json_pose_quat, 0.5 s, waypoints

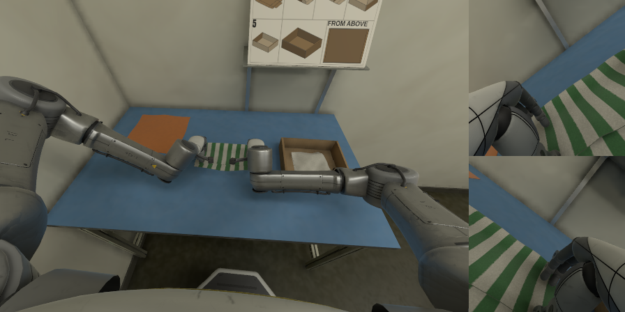R 622 -24 823, 21 1 -98, 98 0 21, 38, tips 14 25 134, 24 79 135, 6 79 135, -11 79 131. L 620 186 822, 20 0 -98, -98 -1 -20, 23, tips 14 -24 134, 16 -79 135, 7 -47 80, -11 -43 71. Base. Head 5 50. Camera 132 7 1414, 64 6 -77, 9 -100 0
{"right": {"position": [0.622, -0.024, 0.823], "rotation": [0.072, 0.703, 0.704, 0.077], "gripper": 0.038, "thumb": [0.014, 0.025, 0.134], "index": [0.024, 0.079, 0.135], "middle": [0.006, 0.079, 0.135], "ring": [-0.011, 0.079, 0.131]}, "left": {"position": [0.620, 0.186, 0.822], "rotation": [0.072, -0.706, 0.701, -0.074], "gripper": 0.023, "thumb": [0.014, -0.024, 0.134], "index": [0.016, -0.079, 0.135], "middle": [0.007, -0.047, 0.080], "ring": [-0.011, -0.043, 0.071]}, "base": [0.000, 0.000, 0.000], "head": [0.086, 0.871]}

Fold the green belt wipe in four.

{"right": {"position": [0.614, -0.024, 0.821], "rotation": [0.072, 0.702, 0.704, 0.075], "gripper": 0.046, "thumb": [0.013, 0.017, 0.135], "middle": [0.007, 0.079, 0.135], "ring": [-0.011, 0.080, 0.132]}, "left": {"position": [0.613, 0.186, 0.821], "gripper": 0.029, "thumb": [0.013, -0.018, 0.134]}}
